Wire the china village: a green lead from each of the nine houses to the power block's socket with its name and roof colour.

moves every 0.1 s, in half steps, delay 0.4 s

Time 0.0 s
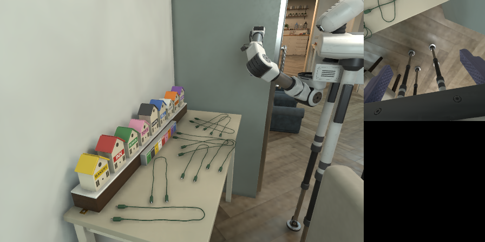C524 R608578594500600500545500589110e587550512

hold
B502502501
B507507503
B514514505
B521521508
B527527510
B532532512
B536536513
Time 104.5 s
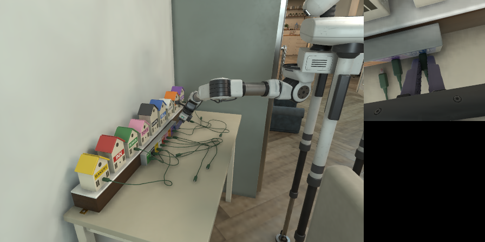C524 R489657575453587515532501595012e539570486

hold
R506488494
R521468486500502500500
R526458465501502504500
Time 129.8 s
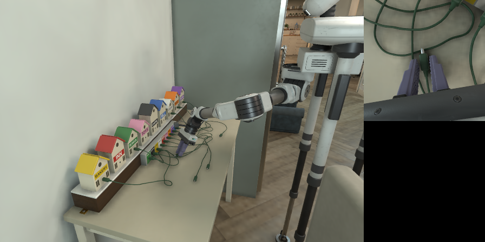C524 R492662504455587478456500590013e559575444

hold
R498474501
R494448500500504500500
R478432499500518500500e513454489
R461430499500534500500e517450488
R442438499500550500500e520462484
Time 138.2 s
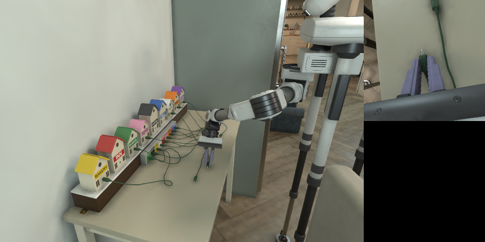C524 R526656475484584448405500530012e571567433

R377476455500570500500e531480485
R377480455501572502500e527486486
R378480457501572502500e519494489
R380480460501570502500e505504496
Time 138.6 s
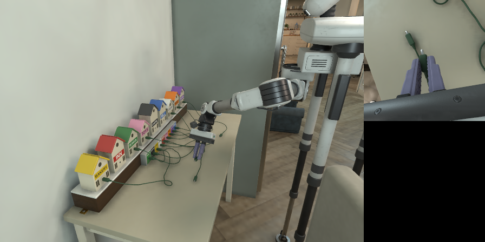C524 R510647469469584455418501558012e576559431

R391482463501564502500e492508503
R402484465501558502500e484510508
R408484469501554502500
R409484471500552500500
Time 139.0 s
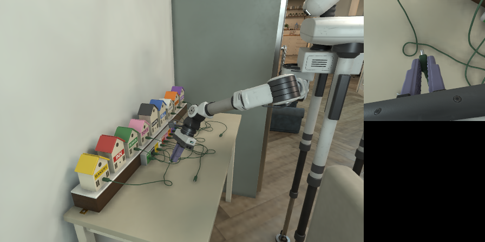C524 R484642460451584477459501591012e581555428

R410488473498550501500
R415494482499544503500
R424500489500534500500
R436506500500520500500
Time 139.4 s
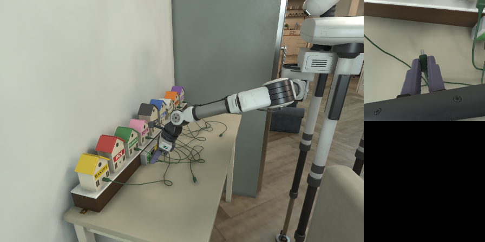C524 R462639453446584500501500600012e577559430

R450510507498510501500
R471508508498504501500
hold
R500500500
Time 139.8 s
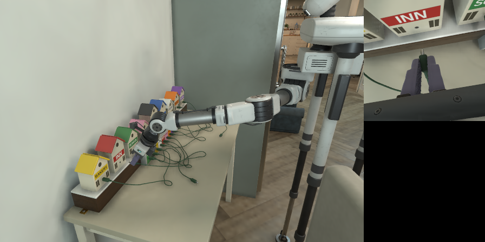C524 R445637449449584516530500595012e566575437

hold
R498500501
R491500503
R486500507e481498519
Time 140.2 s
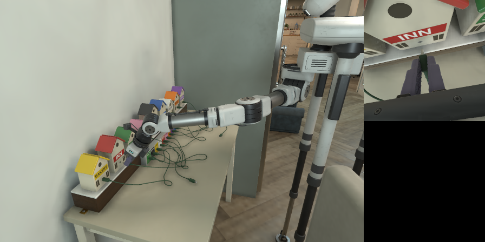C524 R439638450449584517533501595012e559579444

R484500508e482500521
R487500505e487500517
R489502504
R486500503
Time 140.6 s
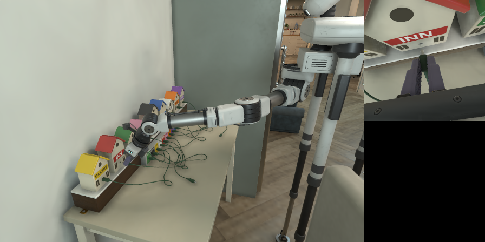C524 R438638451449584517533500595012e558579445

R485500505
R484500508
R482502509
R482502509
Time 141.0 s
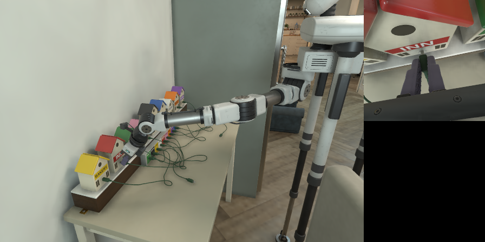C524 R435638452449584517533501595012e555579449

hold
R484502508
hold
hold
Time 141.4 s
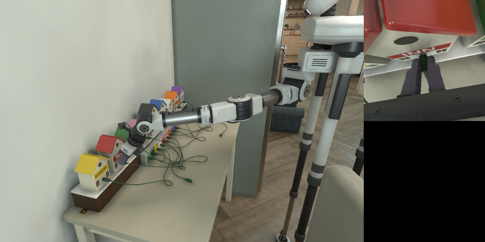C524 R434638452450585517533500594012e552580453

R493502505
R501502502
R503500501
hold
R501500502
hold
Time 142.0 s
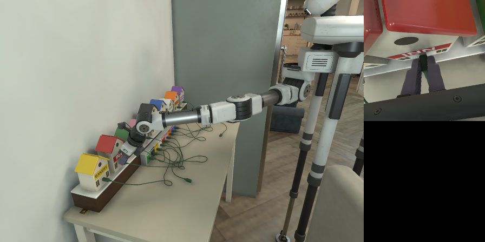C524 R434638452450585517533501595012e553580452

R501500502500500500516
hold
hold
hold
hold
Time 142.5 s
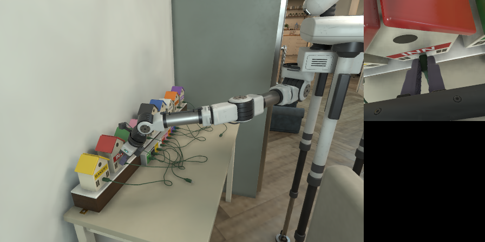C524 R434638452449584517532501595012e554580451

hold
R503496497
R517478494502498499500
R535460490502490499500
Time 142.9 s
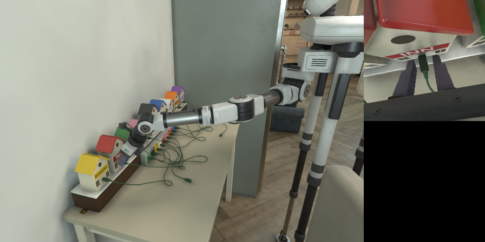C524 R434638452449584517532501595028e554580451

R548462487502468499500e554436438
R554482491502448499500
R554502496501436497500
R549512500501430497500
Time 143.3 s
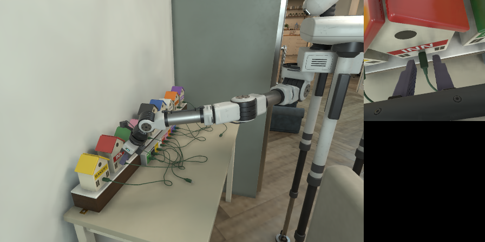C524 R437635452448584516531500595028e556578448

R547518500502428499500e497434520
R549518499502426499500e493456522
R551516499503426497500e489486517
R551518501503426497500e483498519
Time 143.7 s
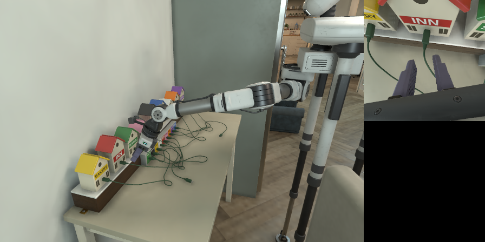C524 R448632450447584495491500600028e566563438

R552518503502426499500e478500523
R554518502502424499500e476498528
R556518503502424499500e474504528
R556518503502426499500e476512523
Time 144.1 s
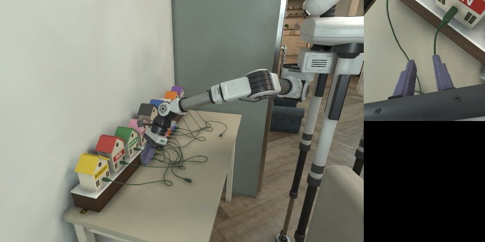C524 R460637449460585466435500576028e564554443

R557518505502426499500e477514523
R556516508502426499500e480516520
R557518509502426499500e483518517
R557518509502426499500
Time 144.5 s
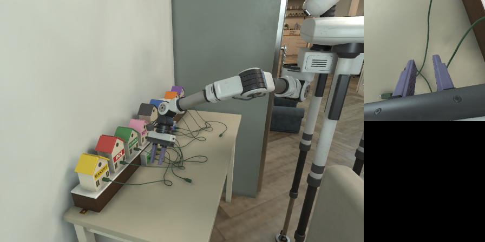C524 R473640450484585450404499530028e559555448

R555518510502428499500
R555520510502428499500
R557526509502430499500e503524490
R553534506502436499500e506522487
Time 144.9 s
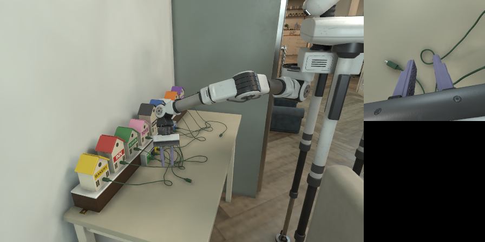C524 R485644452512586450403499474028e556558452

R540542500500456500500
R526542495500478500500
R513528495
R506510498
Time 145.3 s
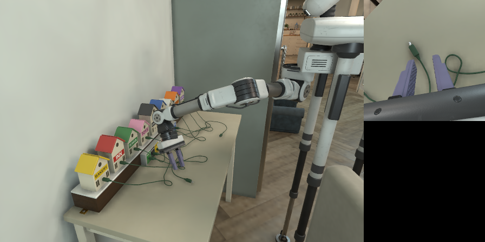C524 R496649453533586462425500434028e555563450

R502502499500500500500
hold
R500502500500500500497
R507512495503496501500
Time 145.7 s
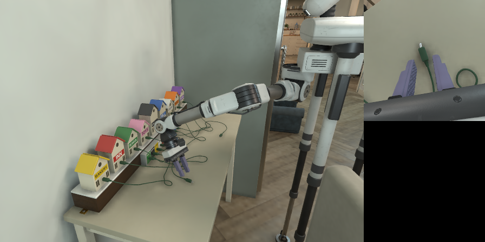C524 R501656453539586467436500423028e557567448

R515524488503494501500
R516528486
R511526490500498500500
R505516496
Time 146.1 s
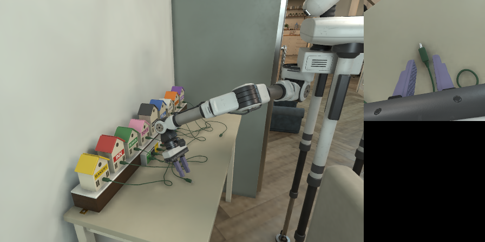C524 R501656453539586468437500423028e557568448

R502506499
hold
R500500500500500500475
hold
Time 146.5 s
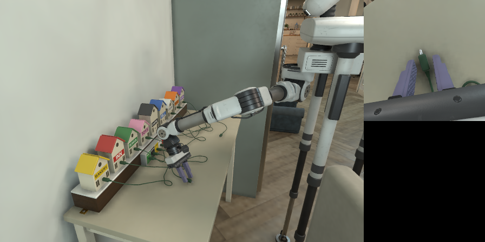C524 R504662450540587470439500421028e558571445

hold
hold
hold
hold
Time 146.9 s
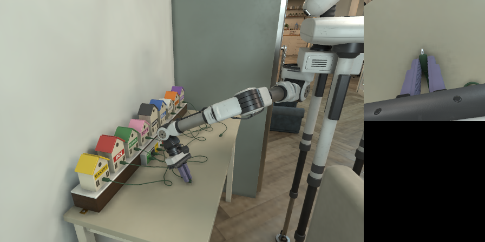C524 R504662450539587470439500421012e558571445

R499472503e503476501
R498446507500506500500
R493436522500526500500
R486444539500544500500
R478462552500558500500
R475478560500566500500e489466523
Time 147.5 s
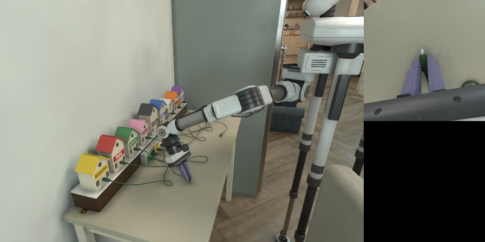C524 R503656451539587469438500422012e559566445

R474486563498570501500e488468526
R472488565500570500500e491474522
R472490565500570500500e494476519
R472488565500570500500
